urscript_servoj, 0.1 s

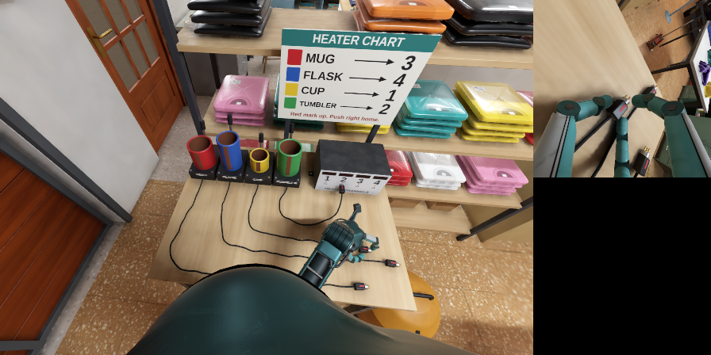R joints 49 0 113 1 -73 105, 284 -369 23, -22 -67 -71, -93 -6 35, 34, tips 0 -25 152, 22 13 152, -22 13 152. Torso joints 707. Base. Camera 103 -13 733, 59 -10 -80, -17 -99 0
servoj([0.8568, -0.0024, 1.9791, 0.0154, -1.2828, 1.8392])
rq_move(196)
set_thumb([0.000, -0.025, 0.152])
set_index([0.022, 0.013, 0.152])
set_middle([-0.022, 0.013, 0.152])
set_torso([0.707])
set_base([0.000, 0.000, 0.0000])

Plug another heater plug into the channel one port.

rq_move(231)
set_thumb([0.000, -0.015, 0.152])
set_index([0.012, 0.007, 0.152])
set_middle([-0.013, 0.008, 0.152])
set_base([0.000, 0.000, 0.0003])
